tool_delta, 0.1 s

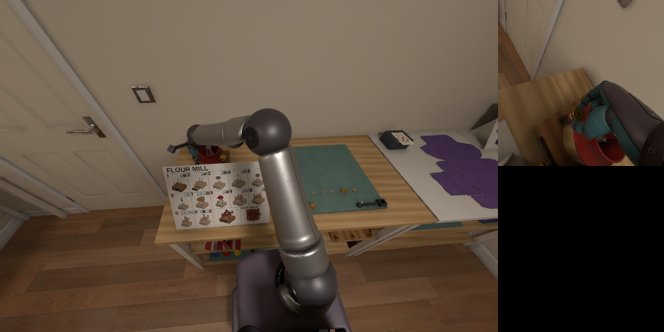R -265 599 565, 0 100 -1, -57 1 82, 12, tips 15 29 125, 15 66 125, 6 45 69, -10 42 62, -22 41 56. Base. Camera 758, 0 76 65, 100 0 0

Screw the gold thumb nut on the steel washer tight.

R501500499500500500505t501496500i500504500m500500499r500500499l500500500 B500500500
